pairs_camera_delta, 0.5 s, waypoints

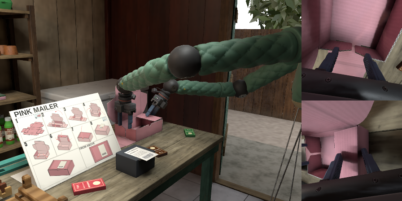R -7 86 1612, -59 81 3, 38 24 89, 45. L -134 125 1444, -3 97 25, 78 18 -60, 58. Base. Camera 538, 2 -97 -23

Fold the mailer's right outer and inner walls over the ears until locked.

R: position x=-11 y=+12 z=+6 rotation rx=+17.8 ry=+10.3 rz=-3.2 grip=-11 | L: position x=+1 y=+18 z=+1 rotation rx=-0.6 ry=+0.1 rz=-0.5 grip=+3 | base forward=+0 left=+0 turn_left=+0.0
